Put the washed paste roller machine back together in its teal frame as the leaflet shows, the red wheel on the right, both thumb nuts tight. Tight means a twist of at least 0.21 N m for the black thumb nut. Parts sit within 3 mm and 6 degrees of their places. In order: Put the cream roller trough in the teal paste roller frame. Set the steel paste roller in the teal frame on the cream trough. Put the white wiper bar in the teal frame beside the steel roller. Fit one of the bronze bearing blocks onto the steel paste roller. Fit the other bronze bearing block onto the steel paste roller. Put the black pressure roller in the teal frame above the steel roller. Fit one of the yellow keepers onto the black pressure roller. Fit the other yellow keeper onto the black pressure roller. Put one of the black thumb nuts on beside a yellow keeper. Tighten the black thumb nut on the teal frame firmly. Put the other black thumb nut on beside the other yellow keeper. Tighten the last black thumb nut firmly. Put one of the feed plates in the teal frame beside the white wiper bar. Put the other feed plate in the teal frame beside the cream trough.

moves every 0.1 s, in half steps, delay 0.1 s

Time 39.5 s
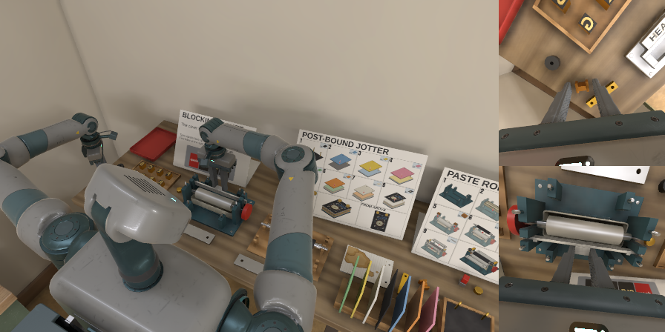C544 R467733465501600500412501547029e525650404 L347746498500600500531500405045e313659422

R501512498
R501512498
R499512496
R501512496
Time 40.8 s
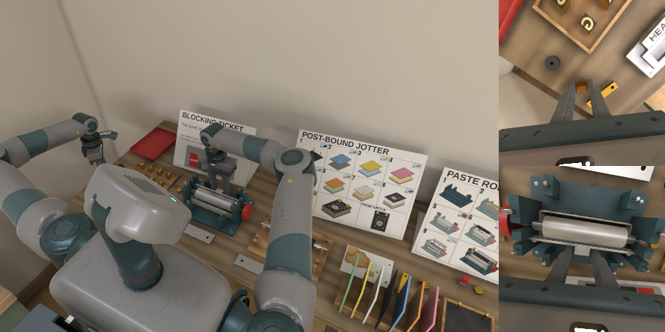C544 R467737465501600500412500547040e524653404 L347746498500600500531500405026e313659422

R501448496 L501446496500500500490
R509410492500504500500 L510408495500498500500
R522382484500510500500 L521378492500496500500
R555386467500526500500 L550372483500490500500
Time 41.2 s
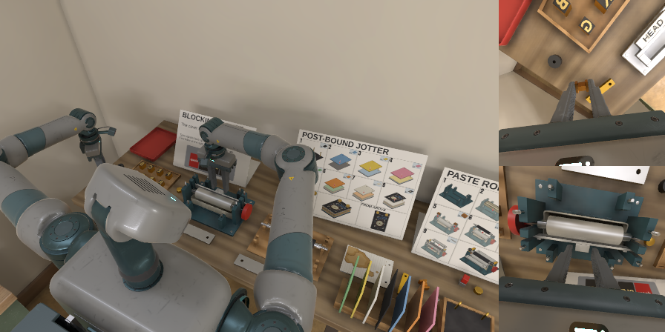C544 R467730465501600500412501547040e525649404 L348739498500600500531500405026e312658421

R590412449500542500500e592430463 L581384472499482502500
R618454433499556502500 L614416461499474502500
R634488426499564502500 L634444455499468502500
R639510421499566502500 L644464450498466499500e540482545
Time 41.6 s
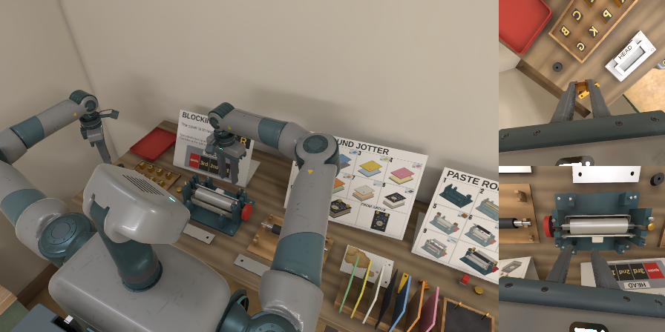C544 R479714458501600501423500564040e540637398 L359720495500600501539501408026e314655422

R639518421498566499500 L647472449498464499500
R637520421498566499500 L647474449499464497500
R635520420498566499500 L650476448501464498500
R637520421497566501500e608498413 L649478450501464498500
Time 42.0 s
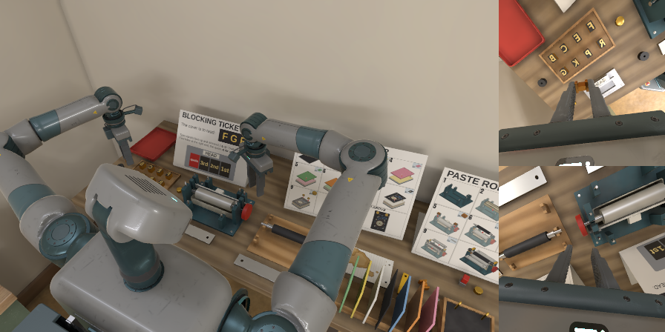C544 R502716445501600501453500589040e562634386 L384714486499600500558501418026e320652430

R639520421497566501500 L650478448500464500500
R639518421500566500500 L650476448498464499500e589472569
R637518421500566500500 L647476449500464500500e596468567
R637518421500566500500 L644482450501466498500
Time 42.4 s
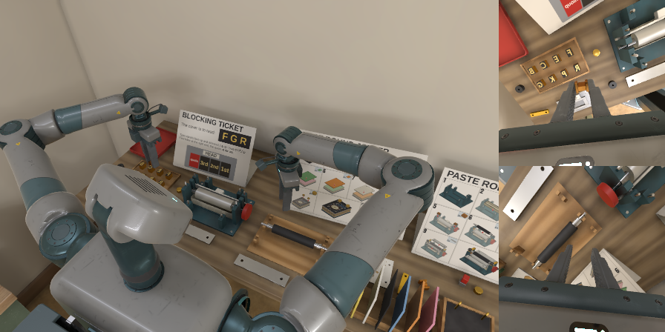C544 R526720432500600500491500600040e581634369 L409711478499600500574501432026e333649441

R637518423498566499500 L638494452501466498500
R637520423498566499500e572512389 L614520459501472498500
R637520423498566499500e564512388 L583546470500480500500
R637520423500566500500e556512388 L549562480500488500500
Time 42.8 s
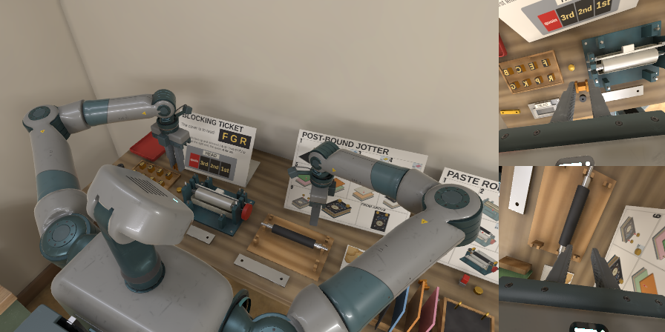C544 R549723419500600500530500595040e595636350 L432710470499600500585501448026e350645451

R637518423500566500500 L525562489
R635518422500566500500 L508544494
R635518422498566499500
R637518423498566499500e529524398 L499506497
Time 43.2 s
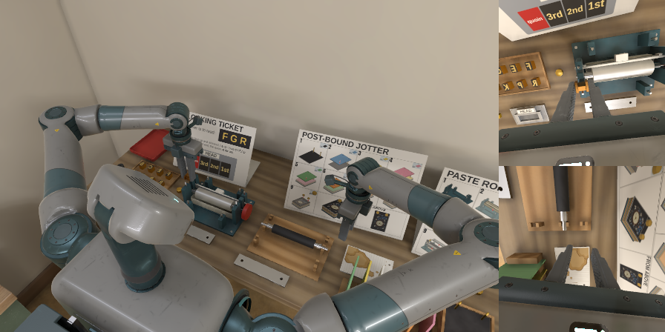C544 R572727406499600500564500577040e604638329 L439720468499600500588501453026e355649454

R637520423499566497500e522522406
R637520423501566498500e517522409
R637520423501566498500e513524416
R634518424500564500500e508520423
